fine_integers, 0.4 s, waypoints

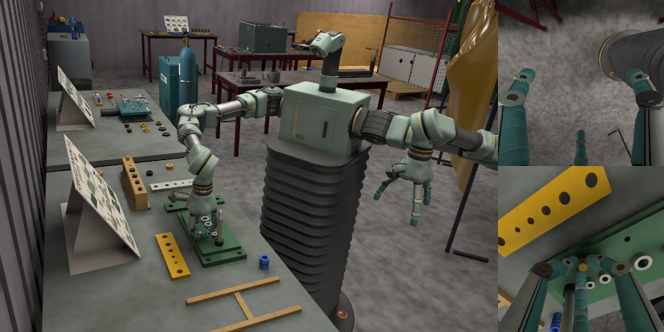R 572 -111 49, 1 -2 -100, -100 -1 -1, 12, tips 0 -12 147, 15 9 147, -11 6 147. L 290 403 228, 0 0 -100, 0 -100 0, 142, tips 0 82 147, 71 -41 147, -71 -41 147. Base. Camera 1349 572 753, -76 -51 -41, -58 81 7
57209,-11072,4885,22295,-21974,328,1241,0,-1239,14703,1498,872,14725,-1132,617,14664,29021,40315,22823,31383,32,17,14210,0,8199,14658,7109,-4104,14653,-7109,-4104,14653,0,0,0

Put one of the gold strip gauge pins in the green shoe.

57184,-11072,5444,22730,-21504,328,2362,0,-1908,14692,1802,1042,14704,-1667,977,14661,29017,40328,22817,31395,31,12,14210,0,8202,14656,7110,-4105,14652,-7109,-4104,14653,0,-3,2
